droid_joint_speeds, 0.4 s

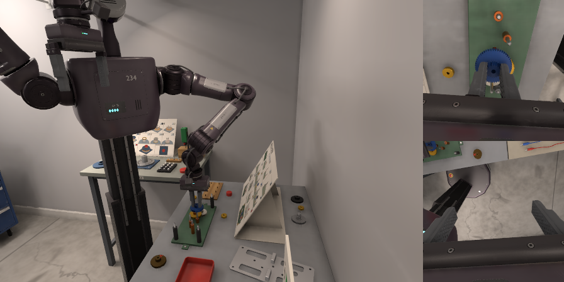R joints 170 31 -121 117 -80 65 125, 335 -137 605, 0 0 -100, 59 -81 0, 110. L joints 68 52 -116 124 -59 -35 106, 254 185 101, 0 1 -100, -76 -65 0, 17. Torso joints 938. Base. Camera 962 -231 622, -78 56 -30, 60 80 -5

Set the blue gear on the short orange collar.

[0.00, 0.00, -0.01, 0.00, 0.00, 0.00, -0.01, 0.00, -0.02, -0.03, 0.00, -0.03, 0.02, -0.01, -0.01, 1.00, 0.000, 0.000, 0.000, 0.000]
